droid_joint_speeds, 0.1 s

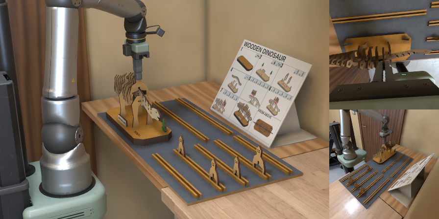R joints -48 5 -12 106 1 69 35, 377 248 212, 0 0 -100, 0 -100 0, 5. Torso joints 513. Base. Camera -283 -1441 750, 38 86 -34, 91 -42 -3

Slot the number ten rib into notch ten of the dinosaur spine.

[0.01, 0.02, 0.01, 0.08, 0.01, -0.11, -0.01, 1.00, 0.000, 0.000, 0.000, 0.00]
